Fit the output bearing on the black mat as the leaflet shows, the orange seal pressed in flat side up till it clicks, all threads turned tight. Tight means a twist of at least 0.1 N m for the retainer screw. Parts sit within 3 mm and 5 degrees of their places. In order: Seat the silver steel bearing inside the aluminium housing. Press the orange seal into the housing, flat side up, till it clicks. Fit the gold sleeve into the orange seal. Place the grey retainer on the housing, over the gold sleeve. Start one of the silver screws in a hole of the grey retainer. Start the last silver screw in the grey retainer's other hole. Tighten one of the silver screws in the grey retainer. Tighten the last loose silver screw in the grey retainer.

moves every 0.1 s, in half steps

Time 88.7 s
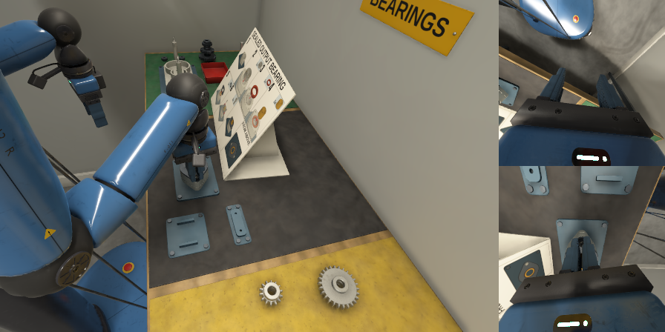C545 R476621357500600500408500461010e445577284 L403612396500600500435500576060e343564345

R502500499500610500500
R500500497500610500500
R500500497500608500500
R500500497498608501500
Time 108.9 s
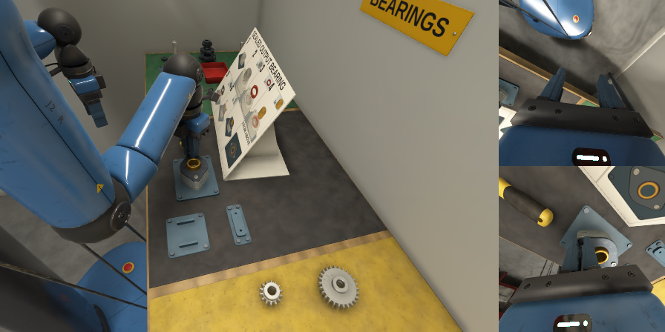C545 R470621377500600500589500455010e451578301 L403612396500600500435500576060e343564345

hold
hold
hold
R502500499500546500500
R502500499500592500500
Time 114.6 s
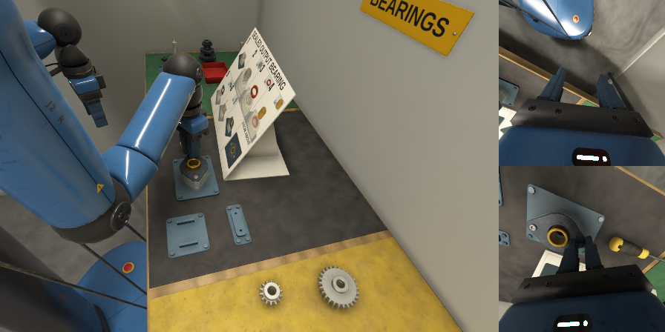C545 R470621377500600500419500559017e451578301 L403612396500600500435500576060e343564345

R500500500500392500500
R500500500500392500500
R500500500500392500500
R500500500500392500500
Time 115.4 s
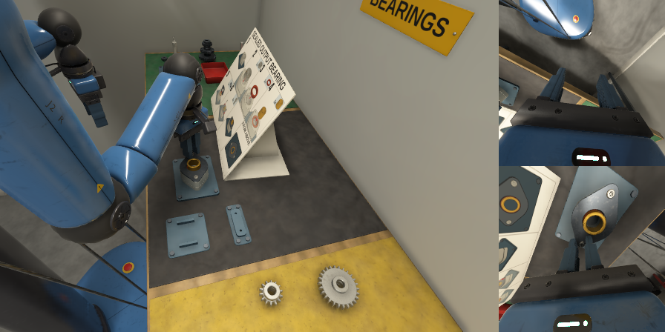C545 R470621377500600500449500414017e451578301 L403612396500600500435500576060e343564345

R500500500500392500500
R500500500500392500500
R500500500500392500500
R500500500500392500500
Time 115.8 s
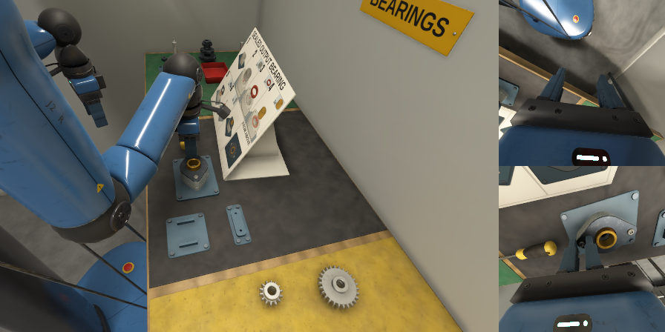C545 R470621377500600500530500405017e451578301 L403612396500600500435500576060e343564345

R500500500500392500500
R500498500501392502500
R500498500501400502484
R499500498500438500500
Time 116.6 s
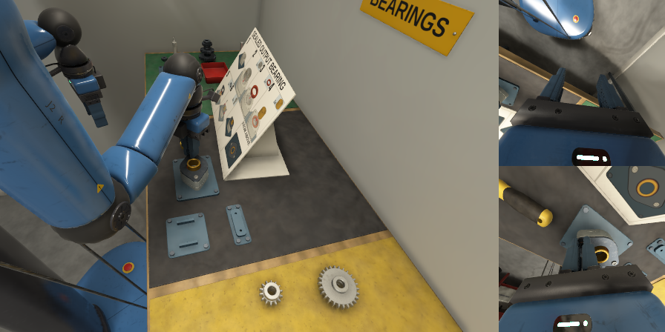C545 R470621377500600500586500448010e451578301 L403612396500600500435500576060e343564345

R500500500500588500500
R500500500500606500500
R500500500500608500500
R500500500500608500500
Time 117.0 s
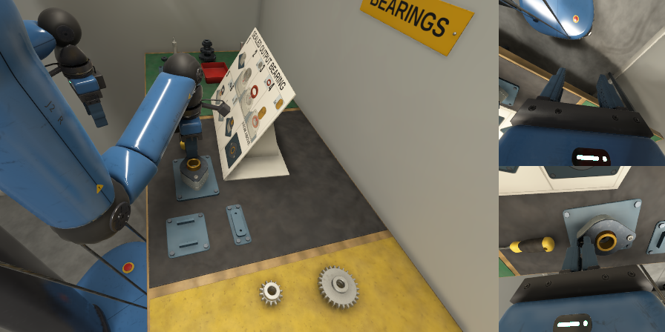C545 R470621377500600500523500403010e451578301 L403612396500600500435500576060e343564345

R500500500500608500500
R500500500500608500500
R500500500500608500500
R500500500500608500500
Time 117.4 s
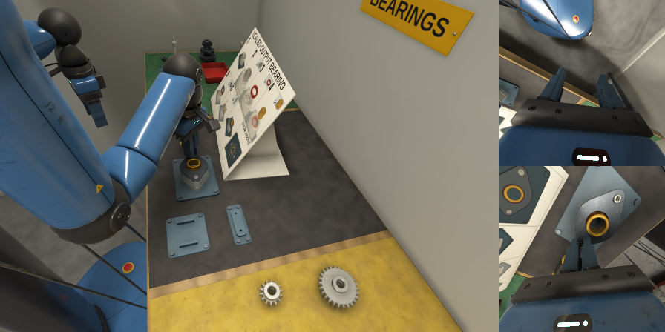C545 R470621377500600500443500418010e451578301 L403612396500600500435500576060e343564345

R500500500500608500500
R500500500500608500500
R500500500500608500500
R500500500500608500500
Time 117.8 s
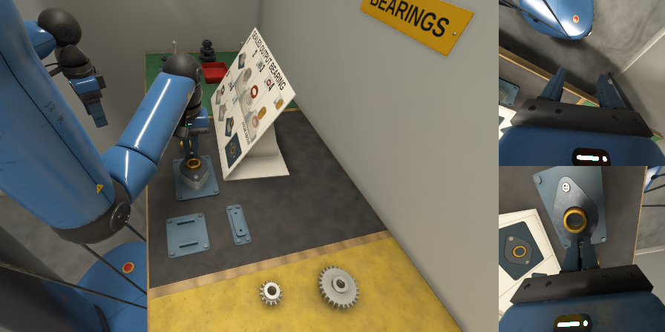C545 R470621377500600500401500487010e451578301 L403612396500600500435500576060e343564345

R500500500500606500500
R499500498500606500500
R499500498500608500500
R499500498500608500500
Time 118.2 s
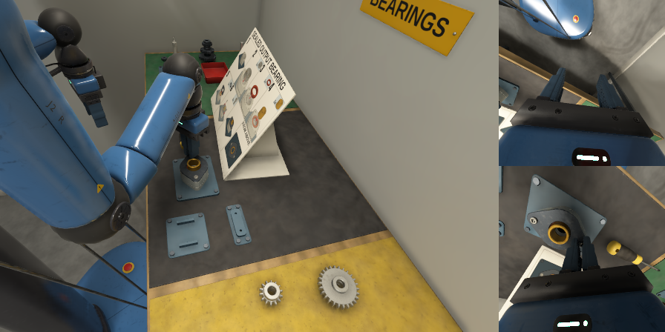C545 R470621377501600500423500564010e451578301 L403612396500600500435500576060e343564345

R499500498500608500500
R499500498500608500500
R499500498500608500500
R499500498498608501500
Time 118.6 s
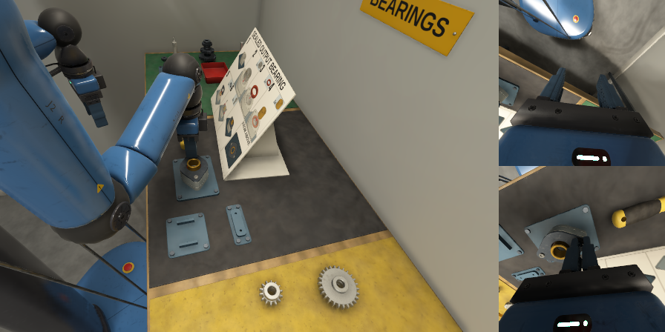C545 R470621377500600500496500600010e451578301 L403612396500600500435500576060e343564345

R500500500501608502500
R500500500500608500500
R500500500500608500500
R500500500500608500500
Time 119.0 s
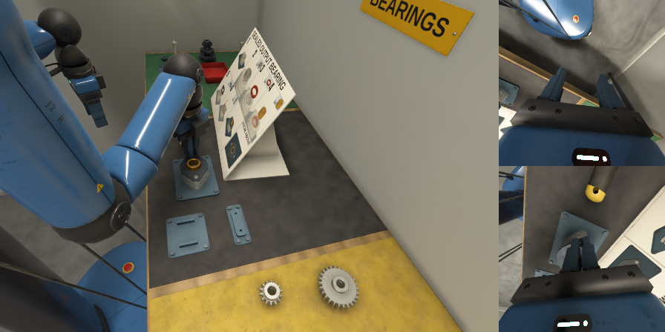C545 R470621377500600500572500570010e451578301 L403612396500600500435500576060e343564345

R500500500500608500500
R500500500500608500500
R500500500500600500510
R500500500500562500507
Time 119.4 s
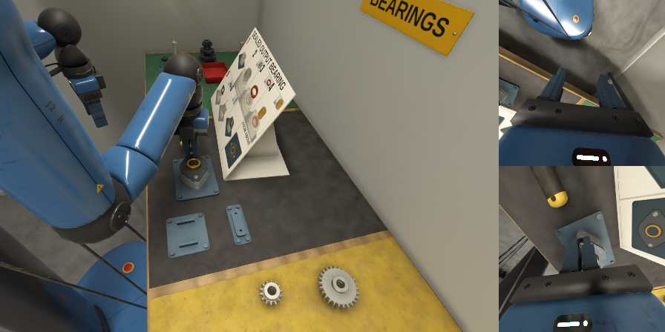C545 R470621377500600500600500501010e451578301 L403612396500600500435500576060e343564345

hold
hold
R500500500500500500500
hold
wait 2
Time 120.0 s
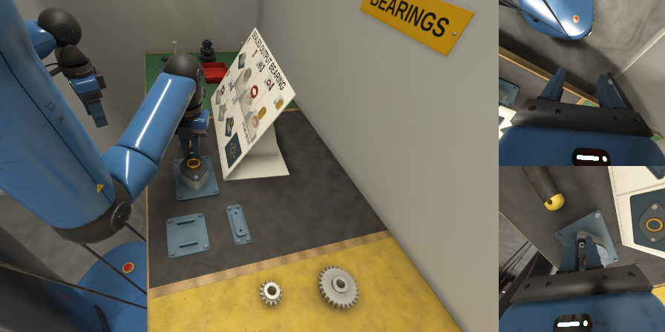C545 R470621377500600500600500498017e451578301 L403612396500600500435500576060e343564345

R500500500500454500500
R500500500500408500500
R500498500500394500500
R500498500500392500500
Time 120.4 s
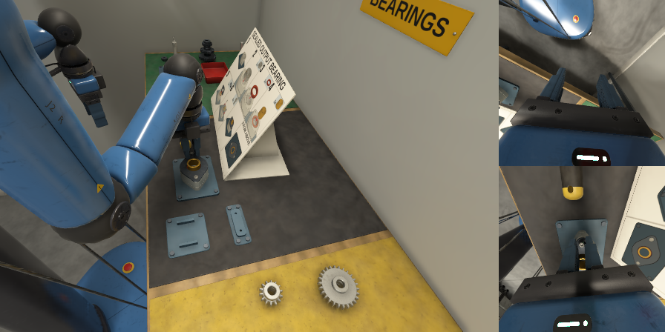C545 R470621377500600500586500550017e451578301 L403612396500600500435500576060e343564345

R500500500500390500500
R500500500500392500500
R499500498500392500500
R499500498500392500500
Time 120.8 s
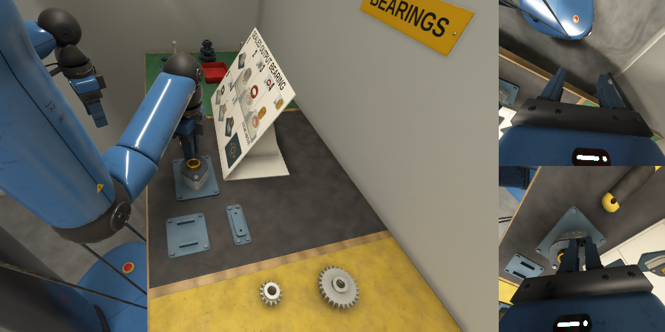C545 R470621377500600500520500598017e451578301 L403612396500600500435500576060e343564345

R500500500500392500500
R500500500500392500500
R500500500500392500500
R500498500500392500500
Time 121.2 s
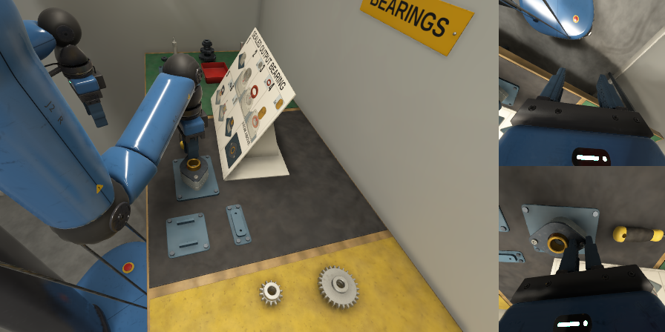C545 R470621377500600500441500581017e451578301 L403612396500600500435500576060e343564345

R500498500500392500500
R500500500500392500500
R500500500500392500500
R500500500500392500500
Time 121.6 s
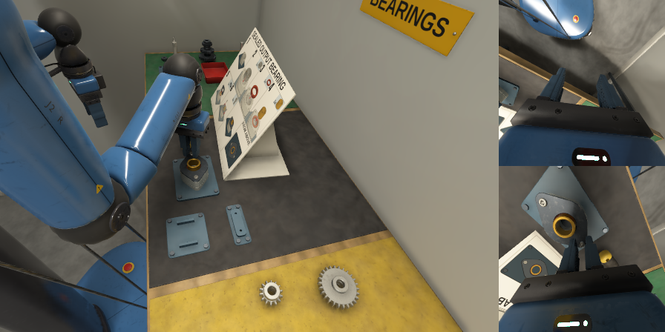C545 R470621377500600500401500510017e451578301 L403612396500600500435500576060e343564345

R500500500499392498500
R500500500499392498500
R500498500500394500500
R500498500500392500500
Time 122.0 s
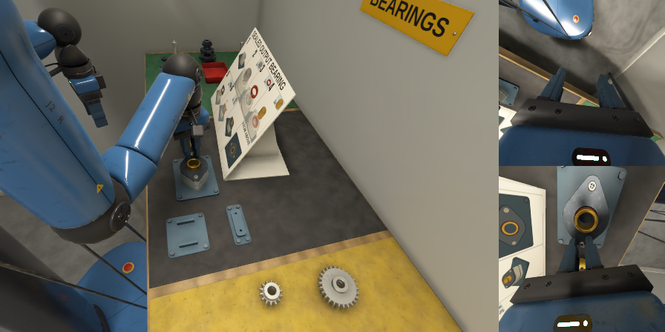C545 R470621377500600500425500434017e451578301 L403612396500600500435500576060e343564345

R500500500500392500500
R500500500500392500500
R500500500500392500500
R500500500500392500500
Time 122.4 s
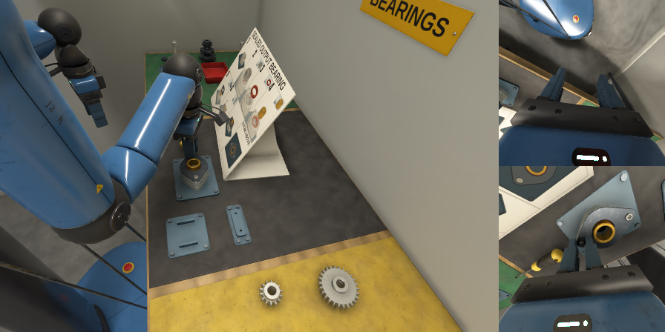C545 R470621377500600500499500400017e451578301 L403612396500600500435500576060e343564345

R500500500500392500500
R500498500500392500500
R500498500500392500500
R500500500500400500484
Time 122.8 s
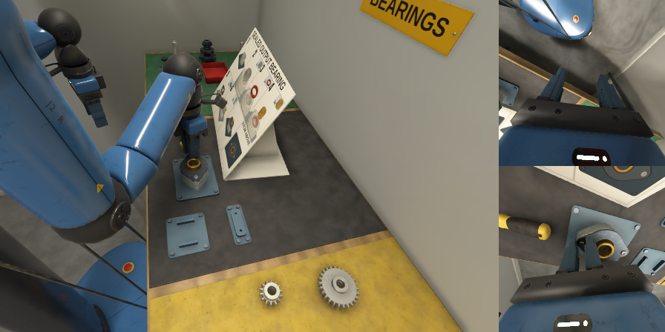C545 R470621377500600500574500432017e451578301 L403612396500600500435500576060e343564345

R500500500500438500500
hold
hold
hold
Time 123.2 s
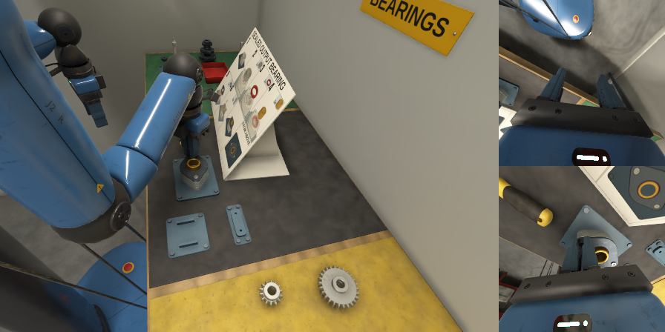C545 R470621377500600500589500455010e451578301 L403612396500600500435500576060e343564345

hold
R500500500500508500500
R500500500500546500500
R500500500500588500500
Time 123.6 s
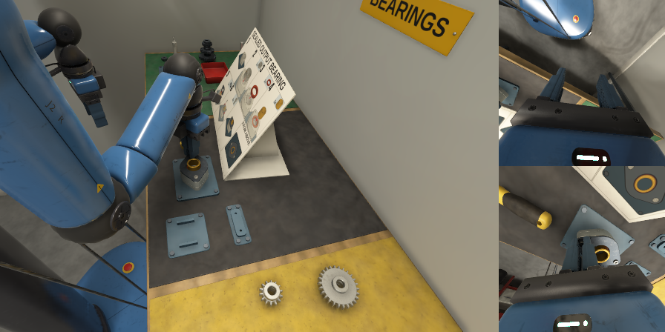C545 R470621377500600500581500441010e451578301 L403612396500600500435500576060e343564345

R500500500500604500500
R500500500500606500500
R500500500500608500500
R500500500500608500500
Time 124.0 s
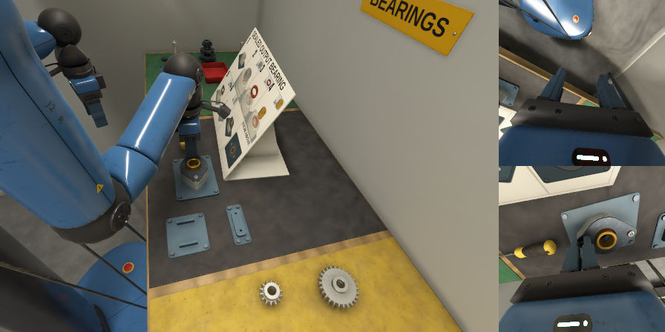C545 R470621377500600500513500401010e451578301 L403612396500600500435500576060e343564345

R500500500500608500500
R500500500500608500500
R500500500500608500500
R500500500500608500500
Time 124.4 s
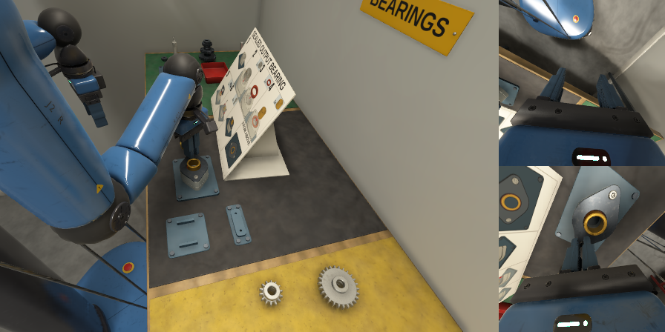C545 R470621377500600500435500424010e451578301 L403612396500600500435500576060e343564345

R500500500500608500500
R500500500500608500500
R500500500500608500500
R500500500500608500500
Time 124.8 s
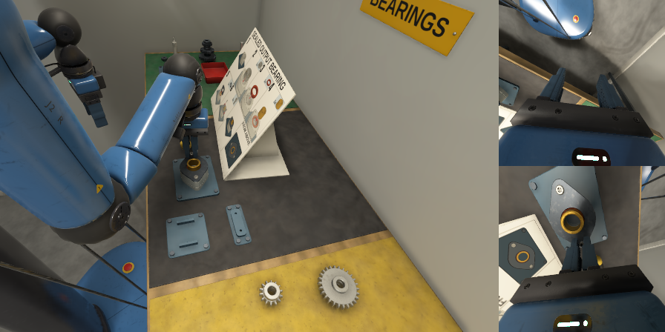C545 R470621377500600500400500497010e451578301 L403612396500600500435500576060e343564345

R500500500500608500500
R500500500500608500500
R500500500500608500500
R500500500500608500500
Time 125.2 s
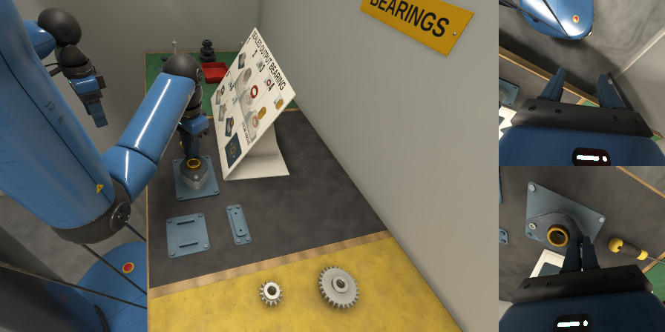C545 R470621377500600500431500572010e451578301 L403612396500600500435500576060e343564345

R500500500500608500500
R500500500500608500500
R500500500500608500500
R500500500500608500500
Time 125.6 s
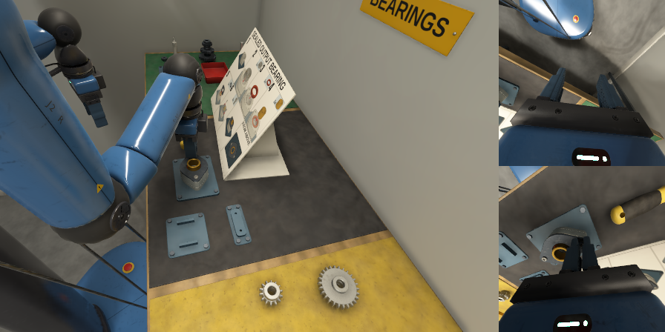C545 R470621377500600500507500600010e451578301 L403612396500600500435500576060e343564345

R500500500500608500500
R500500500500608500500
R500500500500608500500
R500500500500608500500
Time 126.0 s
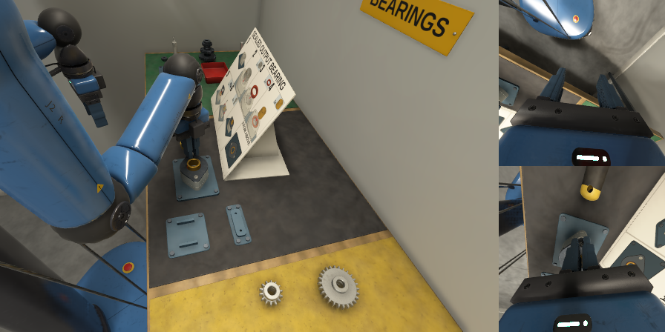C545 R470621377500600500579500562010e451578301 L403612396500600500435500576060e343564345

R500500500500608500500
R500500500500600500510
R500500500500562500507
R500500500500522500500
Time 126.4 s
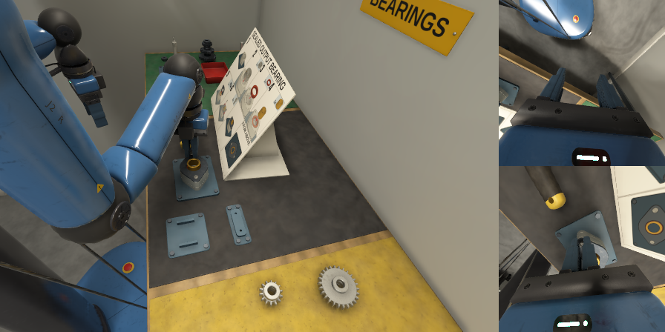C545 R470621377500600500600500499010e451578301 L403612396500600500435500576060e343564345

hold
hold
hold
hold
hold
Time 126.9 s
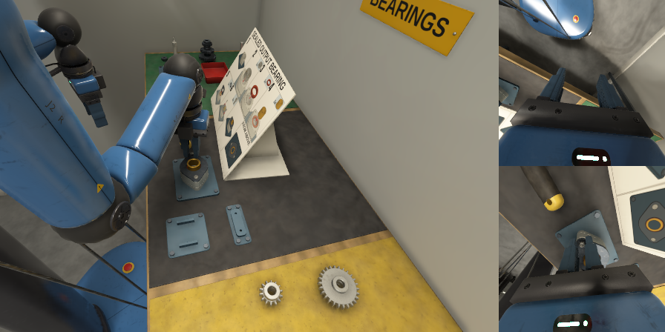C545 R470621377500600500600500497017e451578301 L403612396500600500435500576060e343564345

R499500498500454500500
R499498498500406500500
R500498500500392500500
R500500500500392500500
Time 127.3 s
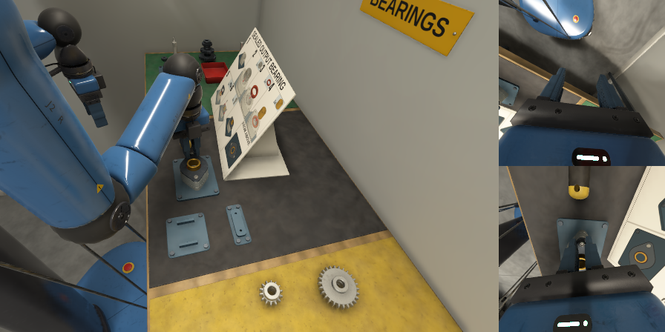C545 R470621377500600500580500560017e451578301 L403612396500600500435500576060e343564345

R500500500500392500500
R500500500500392500500
R500500500500392500500
R500500500500392500500
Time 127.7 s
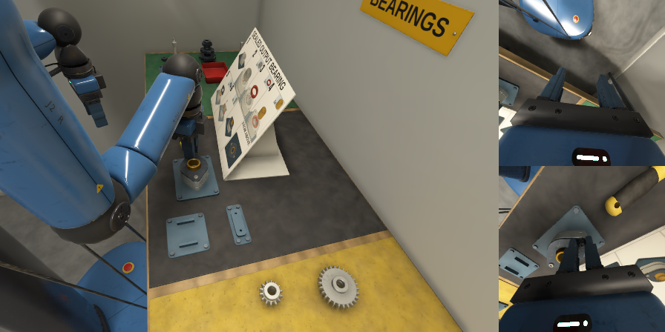C545 R470621377500600500510500600017e451578301 L403612396500600500435500576060e343564345

R500500500498392501500
R500500500498392501500
R500498500500392500500
R500498500500392500500
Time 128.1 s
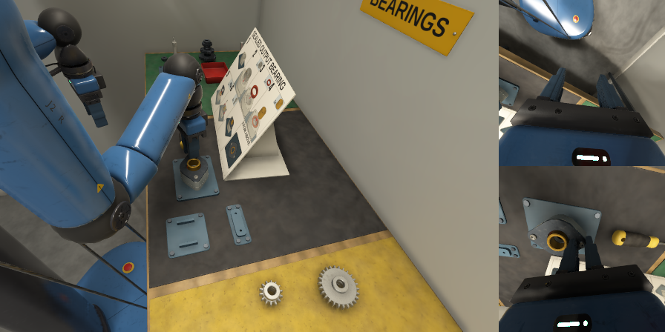C545 R470621377500600500433500574017e451578301 L403612396500600500435500576060e343564345

R500500500500392500500
R500500500500392500500
R500500500500392500500
R500498500500392500500
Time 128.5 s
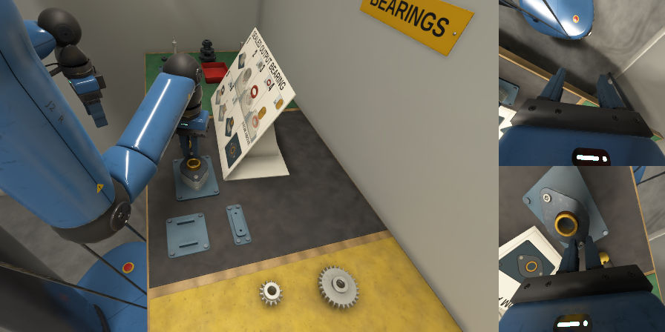C545 R470621377500600500400500500017e451578301 L403612396500600500435500576060e343564345

R500498500500392500500
R500500500500392500500
R500500500500392500500
R500500500500392500500
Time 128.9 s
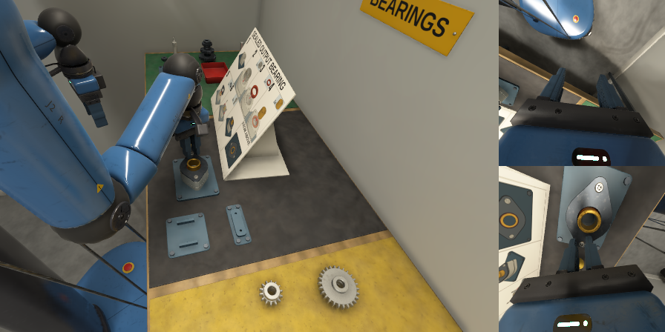C545 R470621377500600500433500426017e451578301 L403612396500600500435500576060e343564345

R500500500500392500500
R500500500500392500500
R500498500500392500500
R500498500500392500500
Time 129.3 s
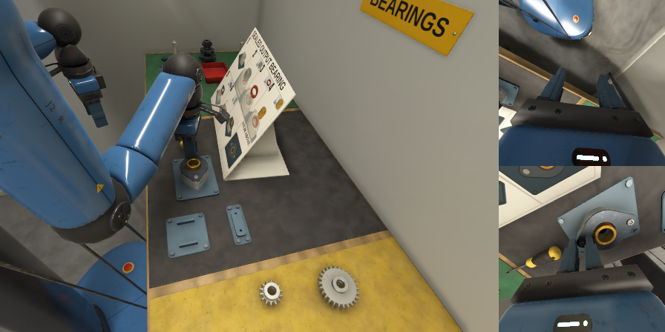C545 R470621377500600500510500401017e451578301 L403612396500600500435500576060e343564345

R500500500500392500500
R499500498500392500500
R500500500500394500500
R500500500500400500483
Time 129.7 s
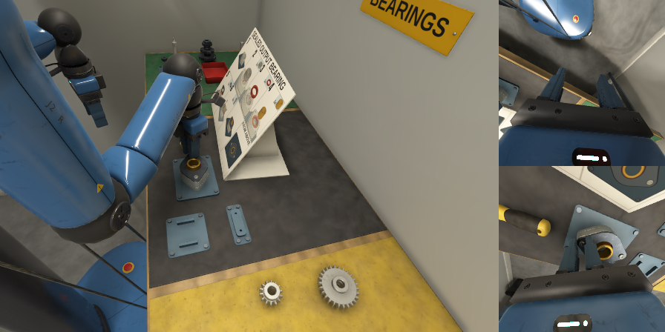C545 R470621377500600500580500440017e451578301 L403612396500600500435500576060e343564345

R500500500500438500500
R500498500500480500500
hold
hold
hold
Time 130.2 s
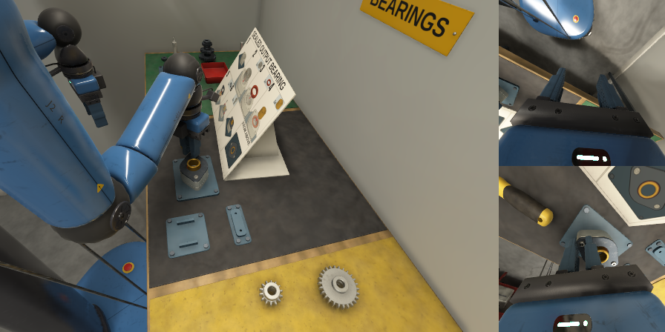C545 R470621377500600500589500455017e451578301 L403612396500600500435500576060e343564345

hold
hold
hold
hold
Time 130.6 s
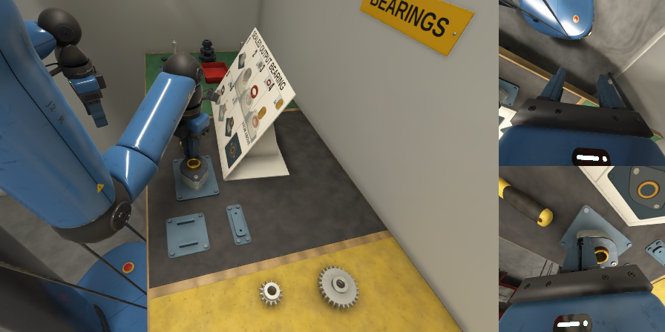C545 R470621377500600500589500455009e451578301 L403612396500600500435500576060e343564345

R500500500500506500500
R500500500500546500500
R500500500500588500500
R500500500500604500500
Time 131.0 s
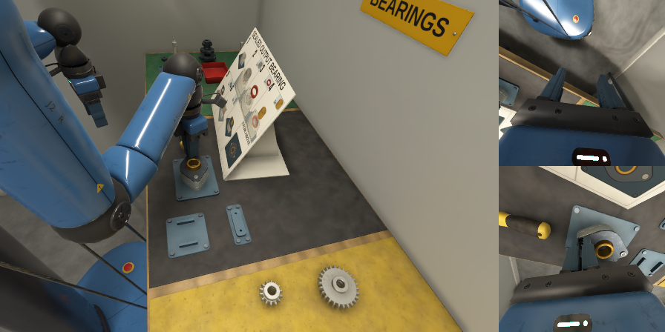C545 R470621377500600500560500420009e451578301 L403612396500600500435500576060e343564345

R500500500500608500500
R500500500500608500500
R500500500500608500500
R500500500500608500500
